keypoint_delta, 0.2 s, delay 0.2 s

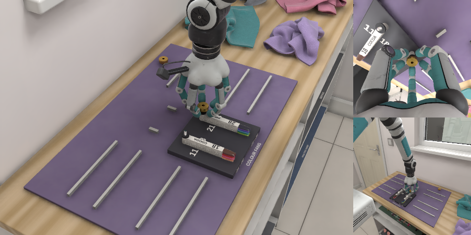R 66 649 766, 0 100 0, 55 0 84, 36, tips 0 -26 146, 25 -8 146, 15 21 146, -15 21 146, -25 -8 146. Base. Camera 713, 0 67 74, 100 -1 0

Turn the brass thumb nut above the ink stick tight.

R500500500548501489453500512t500500500i500500500m500500500r500501500l500500500
